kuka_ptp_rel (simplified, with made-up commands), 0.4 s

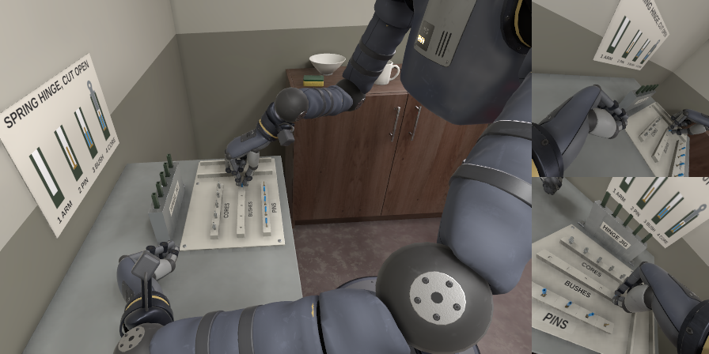R joints 12 23 -43 117 -7 -80 50, 465 -103 29, 9 0 -100, 100 -3 9, 0, tips 15 38 125, 16 53 126, 6 44 72, -10 40 64, -21 39 58. L joints 44 30 -51 45 135 -63 -26, 592 139 67, -37 -86 -34, -92 40 0, 0, tips 14 -39 123, 22 -48 125, 4 -49 125, -12 -51 122, -28 -53 110. Torso joints 790. Base. Camera 436 547 499, -4 -81 -58, -100 7 -3

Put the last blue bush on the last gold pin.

R: PTP_REL {A1 -2.59, A2 1.72, A3 -1.53, A4 7.24, A5 -1.84, A6 -4.56, A7 1.46}
L: PTP_REL {A1 0.00, A2 0.12, A3 -0.02, A4 0.27, A5 -0.01, A6 0.10, A7 0.16}
SET_torso({t1 -0.8})
